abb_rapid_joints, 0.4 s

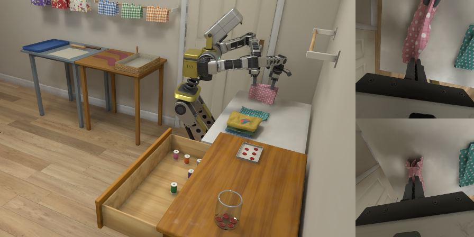R joints 99 -13 -105 41 -67 88 60, 505 83 880, -9 1 -100, -14 -99 0, 3. L joints 109 35 -106 118 -83 77 -108, 379 102 880, 8 -1 -100, -15 -99 0, 3. Torso joints 310. Base. Camera 334 -2033 1644, -21 86 -46, 96 26 5
T_ROB_R: MoveAbsJ [99.0,-13.1,-105.1,41.2,-66.7,88.1,60.4], vmax, fine, tool0;
T_ROB_R: g_MoveTo 3.1;
T_ROB_L: MoveAbsJ [109.3,35.5,-106.5,118.4,-83.1,76.8,-107.9], vmax, fine, tool0;
T_ROB_L: g_MoveTo 3.3;
Set_torso [310.0];
Set_base [0.0,0.0,0.0];

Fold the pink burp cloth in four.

T_ROB_R: MoveAbsJ [99.4,-14.4,-104.8,39.1,-66.5,89.0,59.7], vmax, fine, tool0;
T_ROB_R: g_MoveTo 0.6;
T_ROB_L: MoveAbsJ [110.0,36.3,-106.0,118.5,-82.1,77.7,-108.6], vmax, fine, tool0;
T_ROB_L: g_MoveTo 0.0;
Set_base [0.2,0.0,0.0];
